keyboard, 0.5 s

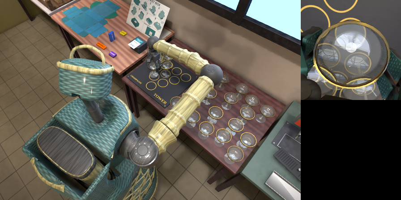R -11 1137 1013, -1 100 0, -71 -1 71, 90. Base. Camera 1279, -3 85 53, 100 3 0

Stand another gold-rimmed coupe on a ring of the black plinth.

> d1 f12 w3 x10
